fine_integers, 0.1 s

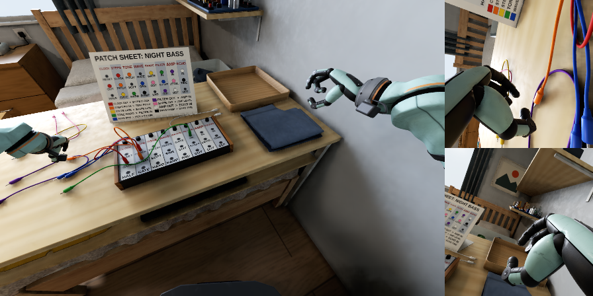R 546 -238 1097, 44 52 -73, 84 6 55, 13, tips 14 22 91, 14 57 91, 5 37 62. L 579 556 852, -4 40 -91, -100 -8 1, 12, tips 15 -22 90, 14 -57 92, 6 -37 62. Base. Head -3 38. Camera 174 -3 1317, 67 -4 -74, -5 -100 1
54587,-23832,109727,18113,22651,11451,1273,1424,2172,9067,1422,5730,9128,516,3679,6223,57942,55615,85158,-20760,19232,4458,1243,1482,-2209,9030,1429,-5722,9151,559,-3703,6180,0,0,0,-466,6554

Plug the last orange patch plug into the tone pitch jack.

54567,-23847,109725,18106,22653,11467,1289,1394,2155,9000,1390,5706,9124,515,3685,6240,59464,56428,83769,-20696,19181,4389,1209,1541,-2177,9067,1470,-5789,9148,560,-3690,6137,-4,-13,-4,-449,6553
